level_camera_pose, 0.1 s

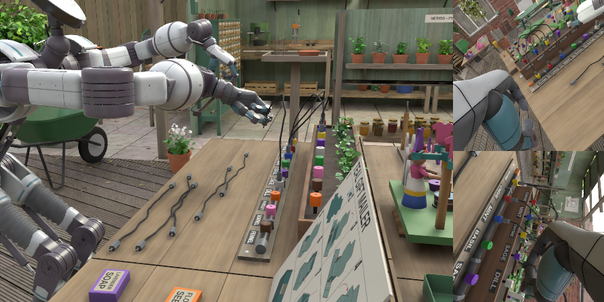R 124 310 1386, 66 47 -58, 66 1 75, 0, tips 25 44 133, 27 70 136, 9 55 79. L -16 265 1858, -1 100 0, -92 -1 39, 10, tips 24 -37 133, 26 -79 135, 8 -55 93. Base. Camera 499, 0 28 96, 100 1 0
R531578597566547442566501575000t500500500i500500500m500500500 L496566715499600500408499539010t500500500i500500500m500500500 B500500500

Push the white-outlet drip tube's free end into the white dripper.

R537577589575530441562501579000t504526483i506474482 L496566714499600500408499539010
